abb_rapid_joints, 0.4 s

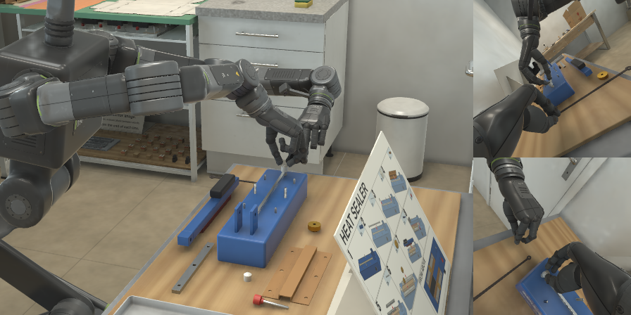R joints 117 18 -107 95 68 -64 75, 572 7 110, 0 0 -100, 98 19 0, 7, tips 15 37 124, 24 59 126, 6 60 125, -10 40 64, -21 39 57. L joints 81 26 -57 49 120 -87 -82, 604 120 69, -6 -37 -93, 15 91 -38, 0, tips 13 -42 124, 24 -48 125, 6 -53 124, -10 -42 60, -22 -41 54. Torso joints 174. Base. Camera 735 -1506 753, -16 91 -39, 98 17 -1
T_ROB_R: MoveAbsJ [116.5,18.1,-106.7,95.4,68.3,-63.6,75.2], vmax, fine, tool0;
T_ROB_R: g_MoveTo 6.7;
T_ROB_R: Set_thumb [15.0,37.4,124.0];
T_ROB_R: Set_index [24.2,58.6,126.0];
T_ROB_R: Set_middle [6.2,59.6,125.0];
T_ROB_R: Set_ring [-9.8,40.2,63.8];
T_ROB_R: Set_little [-21.1,39.0,57.0];
T_ROB_L: MoveAbsJ [80.7,26.2,-57.3,48.9,119.9,-86.7,-81.6], vmax, fine, tool0;
T_ROB_L: g_MoveTo 0.0;
T_ROB_L: Set_thumb [13.4,-41.7,123.8];
T_ROB_L: Set_index [23.7,-47.9,124.8];
T_ROB_L: Set_middle [6.0,-52.6,124.4];
T_ROB_L: Set_ring [-10.2,-41.6,60.2];
T_ROB_L: Set_little [-21.7,-40.5,54.5];
Set_torso [173.8];
Set_base [0.0,0.0,0.0];

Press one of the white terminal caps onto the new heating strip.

T_ROB_R: MoveAbsJ [115.8,18.1,-107.0,95.6,67.4,-63.3,75.7], vmax, fine, tool0;
T_ROB_R: g_MoveTo 18.0;
T_ROB_R: Set_thumb [15.2,30.9,124.6];
T_ROB_R: Set_index [23.9,63.3,125.8];
T_ROB_R: Set_middle [6.4,62.9,125.5];
T_ROB_R: Set_ring [-9.8,40.2,65.7];
T_ROB_R: Set_little [-21.1,39.0,58.7];
T_ROB_L: Set_thumb [14.6,-44.6,122.7];
T_ROB_L: Set_index [24.2,-50.0,124.9];
T_ROB_L: Set_middle [5.9,-51.8,124.0];
T_ROB_L: Set_ring [-10.3,-41.5,59.4];
T_ROB_L: Set_little [-20.7,-40.6,54.0];
Set_base [0.1,-0.1,0.0];
